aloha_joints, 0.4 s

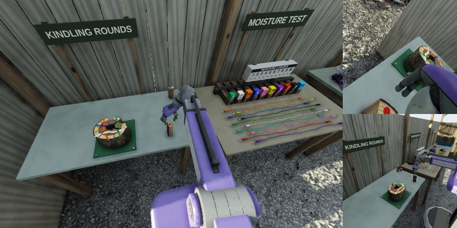R joints 6 86 64 36 -96 -105, 558 53 163, 0 0 -100, -16 99 0, 50, tips 15 15 122, 24 80 123, 6 81 123, -9 31 78, -18 32 70. Torso joints 699. Base. Head -12 50. Camera 31 155 874, 63 -13 -77, -21 -98 0
[0.103, 1.505, 0.064, 0.629, -1.675, -1.825, 0.54, 0.015, 0.015, 0.122, 0.024, 0.080, 0.123, 0.006, 0.081, 0.123, -0.009, 0.031, 0.078, -0.018, 0.032, 0.070, 0.699, 0.000, 0.000, 0.000, -0.211, 0.873]

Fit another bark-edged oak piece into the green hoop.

[0.098, 1.450, 0.069, 0.618, -1.628, -1.852, 0.42, 0.015, 0.019, 0.122, 0.024, 0.076, 0.123, 0.006, 0.077, 0.123, -0.009, 0.031, 0.077, -0.018, 0.032, 0.071, 0.699, 0.000, 0.000, 0.000, -0.211, 0.873]
